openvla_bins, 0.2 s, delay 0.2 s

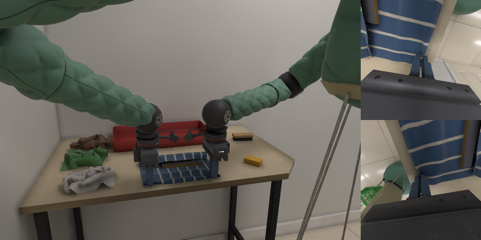R 109 179 835, 0 95 31, -22 -30 93, 4. L -96 191 792, 0 95 31, 22 30 -93, 7. Base. Camera 417, 0 -96 -28

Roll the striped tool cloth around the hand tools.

128 122 127 126 128 127 15 128 122 126 126 128 127 16 128 128 128
